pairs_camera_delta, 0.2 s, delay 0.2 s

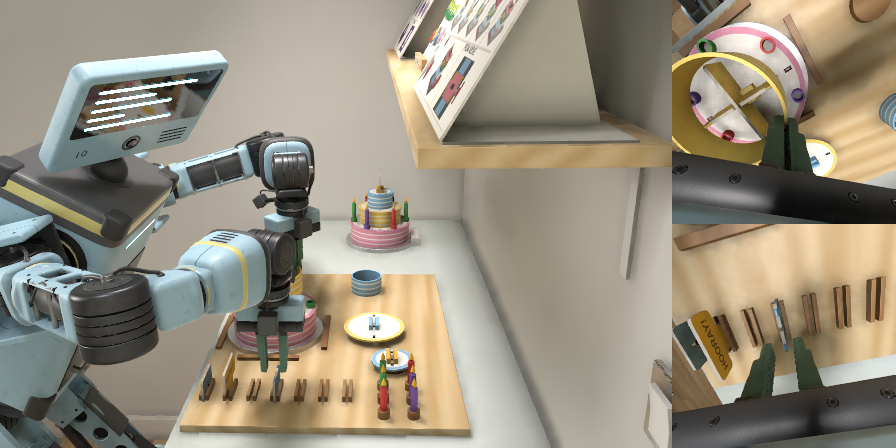R -108 242 1139, 2 95 32, 100 0 -6, 22. L -87 90 1378, 2 95 32, 74 -23 63, 3. Base. Camera 676, -2 -95 -32

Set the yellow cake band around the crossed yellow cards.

R: position x=+0 y=+0 z=+0 | L: position x=+1 y=+10 z=+4 grip=+1 | base forward=+0 left=+0 turn_left=+0.0
